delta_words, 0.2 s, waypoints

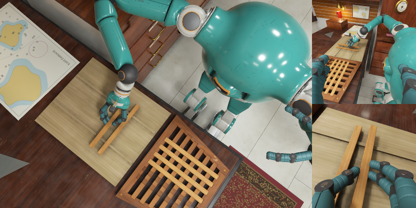R -179 1010 246, -36 76 -54, -92 -18 36, 14, tips 0 -16 145, 12 18 147, -12 13 147. L 354 708 140, -82 38 44, 46 -3 89, 126, tips 0 75 145, 12 -74 147, -12 -74 147. Base. Camera 1836, 0 95 30, 100 0 0

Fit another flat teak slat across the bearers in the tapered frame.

R right 16 up 20 near 18 ccw 4 close 14t500505498i500500500m500494498 L right 0 B500500500
